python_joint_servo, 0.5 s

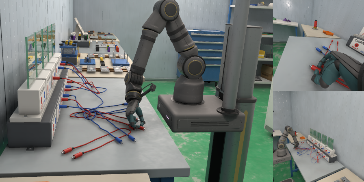R joints -1 23 12 139 90 40 -108, 308 216 4, -39 38 -84, 68 73 1, 3, tips 15 28 90, 16 50 90, 5 38 53. Torso joints 537. Base. Camera 502 1276 439, -16 -95 -26, -99 15 5
arm.servo_j([-0.013, 0.401, 0.216, 2.418, 1.576, 0.704, -1.881])
arm.gripper.move(0.003)
arm.move_thumb(0.015, 0.028, 0.090)
arm.move_index(0.016, 0.050, 0.090)
arm.move_middle(0.005, 0.038, 0.053)
torso.move(0.537)
base.move(0.000, 0.000, 0.000)

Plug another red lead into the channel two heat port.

arm.servo_j([-0.013, 0.417, 0.213, 2.411, 1.574, 0.701, -1.883])
arm.gripper.move(0.006)
arm.move_thumb(0.015, 0.025, 0.090)
arm.move_index(0.016, 0.051, 0.089)
